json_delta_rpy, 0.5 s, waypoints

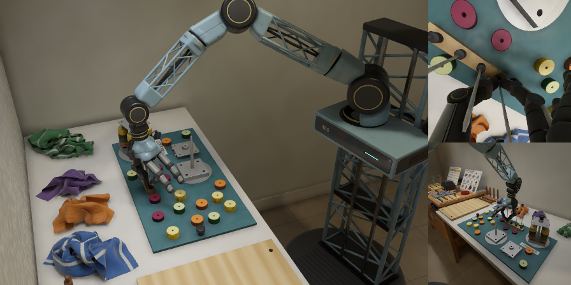R 724 -350 66, -6 12 -99, -40 91 13, 0, tips 0 -13 176, 30 119 161, 0 9 178, -30 119 161. Camera 1274 897 1104, -46 -70 -55, -83 55 0

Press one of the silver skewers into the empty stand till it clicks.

{"arm": {"position": {"x": -0.4, "y": -0.3, "z": 52.4}, "rotation": {"roll": 0.0, "pitch": 0.0, "yaw": 1.3}, "thumb": {"thumb_x": 0.0, "thumb_y": 5.8, "thumb_z": -1.8}, "index": {"index_x": 0.0, "index_y": -15.1, "index_z": 10.2}, "middle": {"middle_x": 0.0, "middle_y": -8.8, "middle_z": -3.7}, "ring": {"ring_x": 0.0, "ring_y": -15.1, "ring_z": 10.2}}}
